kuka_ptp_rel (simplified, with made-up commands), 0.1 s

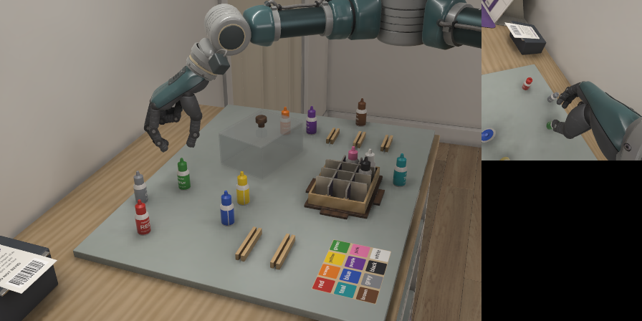R joints 89 32 -88 70 82 -55 12, 711 -92 137, -1 1 -100, 89 46 0, 33, tips 15 23 124, 24 71 125, 7 71 125, -10 40 66, -21 39 59. Torso joints 634. Base. Camera 222 691 596, 37 -79 -48, -92 -40 -5

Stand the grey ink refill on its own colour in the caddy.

PTP_REL {A1 -0.74, A2 -4.75, A3 0.75, A4 -7.68, A5 0.58, A6 0.50, A7 -3.11}
GRIP(32.9)
